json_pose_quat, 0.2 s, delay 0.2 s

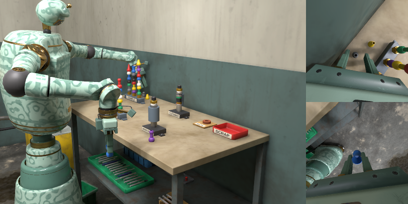R 409 -488 902, -1 0 -100, 25 -97 -1, 25. L 536 520 925, 40 -23 -89, -50 -87 0, 44. Base. Camera 539 -1540 1347, 3 97 -25, 100 -3 -1
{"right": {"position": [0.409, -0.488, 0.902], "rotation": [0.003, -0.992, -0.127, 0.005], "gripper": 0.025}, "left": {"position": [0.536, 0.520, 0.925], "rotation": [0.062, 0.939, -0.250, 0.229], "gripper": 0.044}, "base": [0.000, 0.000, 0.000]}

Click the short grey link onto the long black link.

{"right": {"gripper": 0.000}, "left": {"position": [0.536, 0.519, 0.888]}}
